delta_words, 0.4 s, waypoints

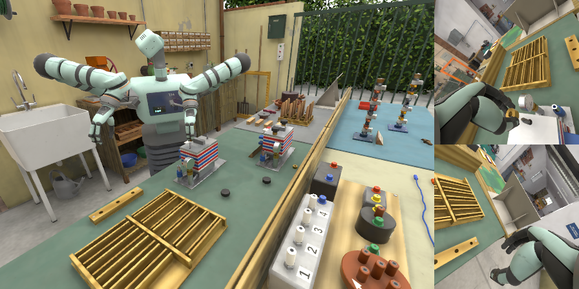R -406 284 656, -14 99 1, -34 -4 -94, 38, tips 12 14 104, 20 64 105, 5 65 105. L -120 337 768, 0 100 -1, -18 1 98, 13, tips 13 -26 104, 20 -51 106, 5 -53 106. Base. Camera 537, -1 44 90, 100 3 0

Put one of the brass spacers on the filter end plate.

R right 1 tipaway 0 close 1t500500500i500501500m500499500 L left 7 down 5 away 6 tipaway 1 close 12t501483494i498509497m500508497 B500500500
